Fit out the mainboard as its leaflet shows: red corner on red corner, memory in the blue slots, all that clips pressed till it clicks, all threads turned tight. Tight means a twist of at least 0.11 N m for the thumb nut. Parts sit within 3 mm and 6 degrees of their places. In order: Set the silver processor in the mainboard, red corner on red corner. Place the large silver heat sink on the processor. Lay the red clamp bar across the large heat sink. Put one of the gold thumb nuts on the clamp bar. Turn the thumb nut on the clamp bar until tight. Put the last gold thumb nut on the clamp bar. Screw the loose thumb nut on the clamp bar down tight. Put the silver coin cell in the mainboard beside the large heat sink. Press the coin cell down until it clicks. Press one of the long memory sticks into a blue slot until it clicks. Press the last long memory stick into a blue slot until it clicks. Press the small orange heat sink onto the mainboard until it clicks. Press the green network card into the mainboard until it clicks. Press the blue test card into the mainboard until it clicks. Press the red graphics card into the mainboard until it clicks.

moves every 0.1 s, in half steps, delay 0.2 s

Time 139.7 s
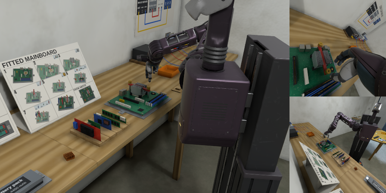C526 R513630570500600500490500599035t513514606i520566607m505556603r491534556l481534549e580562542

Rm501494476l500499501
Rm500499492
Rm500500497
Rt500499500
hold
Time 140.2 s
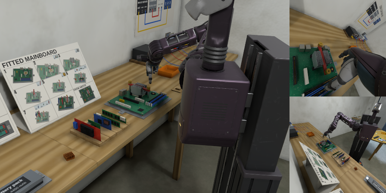C526 R513630570500600500490500599060t513490603i513589603m505536563r491534556l482533550e580562542

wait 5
R526510525503490493500t500506501i499496501
R555520553507480483500t500511498i499486495
R574526571510474479500t500515493i500482488
R576526573510472478500t500514487i501486487
R576526573510472478500t500511489i501490492
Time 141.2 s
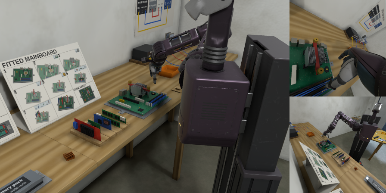C526 R522633579509600504478498598042t513501602i512574599m505536562r491534556l482533550e583559539

R576528573510472478500t500511493
R578528574510472478500i500495500
R578528574510472478500i501496500
R578528574510472478500i500497499
R576528571510472479500i500499500
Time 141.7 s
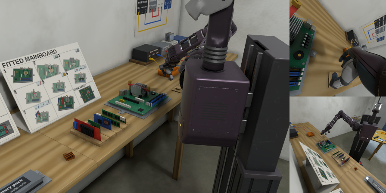C526 R543640599526595517454497589021t513516590i514563591m505536562r491534556l482533550e585557538

R574530571512472480500i500497500r500500499
R567532565510474481500t501506499i501492498m500500498r500500498l501500498
R548540548507482485500t500502500i500498500m500501500r500500499l501500500
R529542528506488491500t501500500i500503501r500500501
R510528510m500500501r500500501l500500501
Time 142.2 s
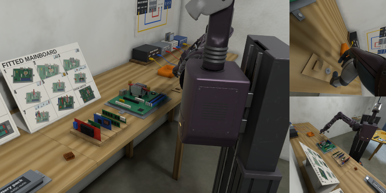C526 R562650617536588531434500575015t513520590i514557590m505537562r492534555l482533549e582564541

R502510502502500498500t500498500
R498500498
hold
hold
R498512500
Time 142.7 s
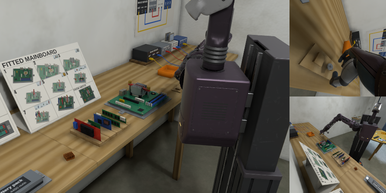C526 R563653618537587533433500575019t514517590i514561592m505537562r492534555l482533550e583568542

R498526500
R498528500
R498522500
R498512498
hold
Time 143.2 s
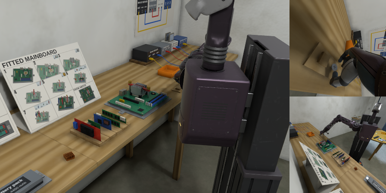C526 R563658618537587533433500575019t514517590i514561592m505537562r492534555l482533550e583573543

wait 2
Rt500505500i500495500
hold
Ri500495500
Rt501502500i501495500
Ri501495500
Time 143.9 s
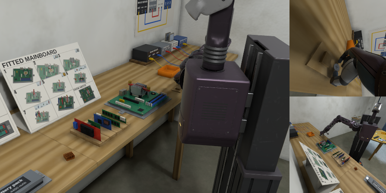C526 R563659618537587533433500575013t514521590i514557592m505537562r492534555l482533550e583574543

Rt501502500i501495500
Rt500503500i500495500
Rt500504500i500495500
Rt500500499i500498499
Rt500504498i501496497m500500499r500500499l500500499
